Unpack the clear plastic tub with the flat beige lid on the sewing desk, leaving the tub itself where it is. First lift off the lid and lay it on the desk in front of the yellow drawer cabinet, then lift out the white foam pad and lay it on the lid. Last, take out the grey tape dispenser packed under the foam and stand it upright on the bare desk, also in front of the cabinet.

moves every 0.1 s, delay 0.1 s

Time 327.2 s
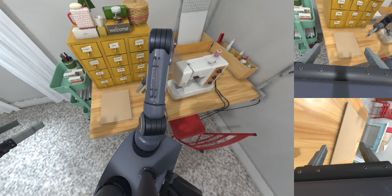C558 R487651363437559450467421448081e513554348 L396583278519552583598482489110e439532175

R522487522511466518500
R524488520513466517504
R527489518515468516500
R531490517518470514500
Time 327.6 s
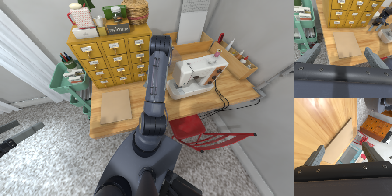C558 R495646371449555434509427432093e514561353 L396583277519552583598482489110e439532175

R537489519521472511500
R541487524523474507500
R543484534526477503500
R540482542527480500500
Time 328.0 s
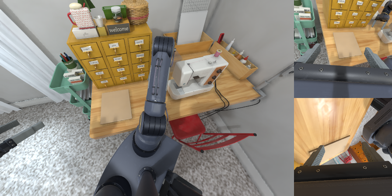C558 R510642380468568434549452427093e517561353 L396583278519552583598482489110e439532175

R535480553528481496500
R528481561527483494500
R520486569527485493500
R514492571525486494500
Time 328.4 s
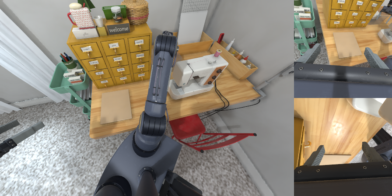C558 R526633404488592462569480431093e519561353 L396583278519552583598482489110e439532175

R509499575525486494500
R507506574525487495500
R504514566522489496500
R503520554517491496500
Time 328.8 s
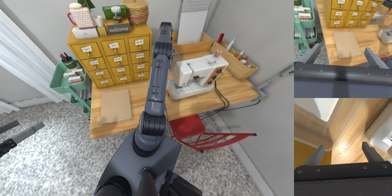C558 R530633431499599490580494440093e518571360 L396583277519552583598482489110e439532175

R501524536510493496500
R500524519505496496500
R499519507501498497500
R499513501500500498500
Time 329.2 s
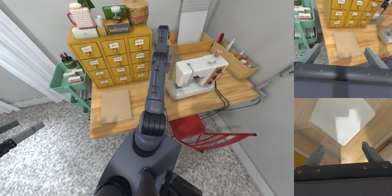C558 R531642447505600505586498448093e517587366 L396583277519552583598482489110e439532175

R500507499
hold
R500499498500500500500
hold
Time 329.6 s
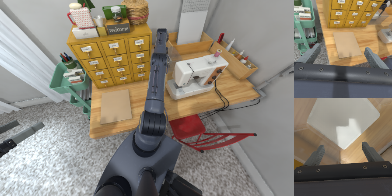C558 R531646447507600505586496448093e516588367 L396583277519552583598482489110e439532175

hold
R499503498
R499508497499500499500
R500513498499499498500
R501518499499499498496
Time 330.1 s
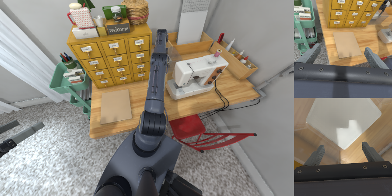C558 R530648447508600504586495449093e515589367 L396583277519552583598482489110e439532175

R503520500499500499500
R505520501499500499492
R506516502500500500500
R505511501
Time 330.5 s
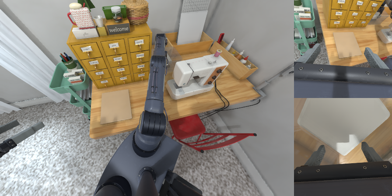C558 R532657448510599502586493449085e516596369 L396583277519552583598482489110e439532175

R503504500
hold
hold
R500499499500500500460
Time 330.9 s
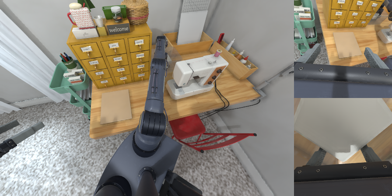C558 R533659448510600503586493449085e516598369 L396583277519552583598482489110e439532175

R500499499500500500460
R501499499500500500460
hold
R500499498
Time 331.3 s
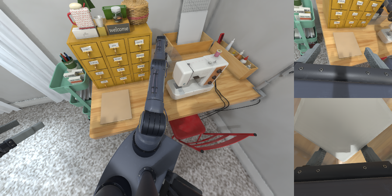C558 R533659448510600503586493449085e517600369 L396583277519552583598482489110e439532175

R500499498500500500490
R500499498500500500490
R500499499500500500490
R500498499500500500490
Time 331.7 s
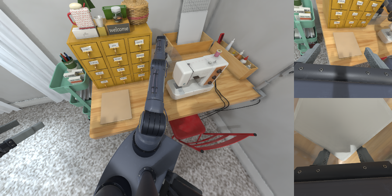C558 R533659448510600502586493449064e517600369 L396583277519552583598482489110e439532175

R500499498500500500490
hold
R500498498500500500490
R501499499501500500490
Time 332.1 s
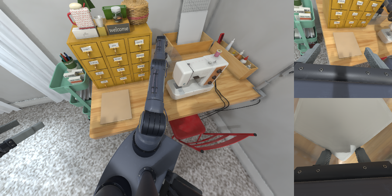C558 R533659448510600502586493449049e516600369 L396583277519552583598482489110e439532175

R501499499501500500490
R500498499500500500490
R500499499500500500492
hold
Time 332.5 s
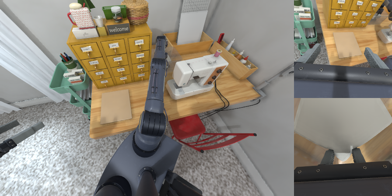C558 R533659448510599503586493449040e516599369 L396583277519552583598482489110e439532175

R500498498500500500490
R500499498
R501499499500500500506
hold
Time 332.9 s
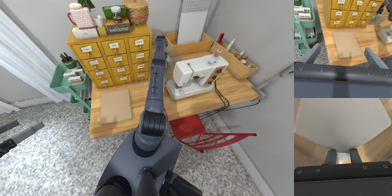C558 R533659448510599503586493449029e516599369 L396583277519552583598482489110e439532175

R500499498
R500499498500500500497
hold
R500499499500500500496
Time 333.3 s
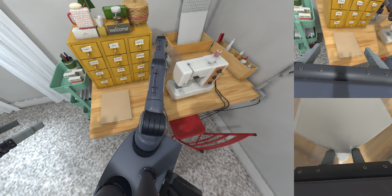C558 R533659448510599503586493449037e516599369 L396583277519552583598482489110e439532175

hold
hold
R501492498
R501485498501500501500
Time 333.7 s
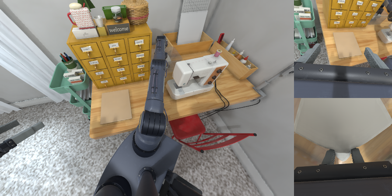C558 R533659448510599502586493449036e516600369 L396583277519552583598482489110e439532175

R501473498502500502500
R501464497503501502496
R501458496503501501509
R501460496
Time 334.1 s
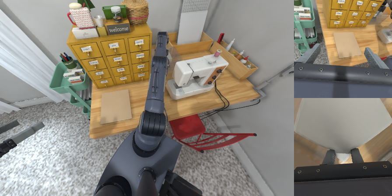C558 R533650448508600505586496449034e517592367 L396583277519552583598482489110e439532175

R500475497501500500500
R500492498
hold
hold
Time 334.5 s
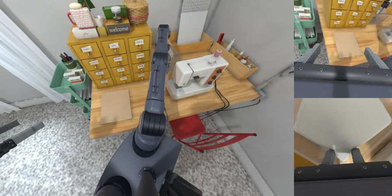C558 R533639447508599507586497448037e517587366 L396583277519552583598482489110e439532175

R500491498501500500497
R501484498
R501485498
hold
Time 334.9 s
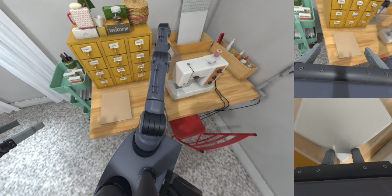C558 R533636447508599507586497448036e517585366 L396583277519552583598482489110e439532175

R500499498
hold
hold
hold
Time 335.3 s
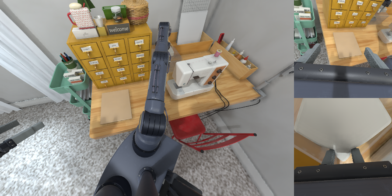C558 R533635447508599507586497448036e517585366 L396583277519552583598482489110e439532175

R501494494501500499500
R502489488503500498500
R502480480505501498500
R503477475505501497500
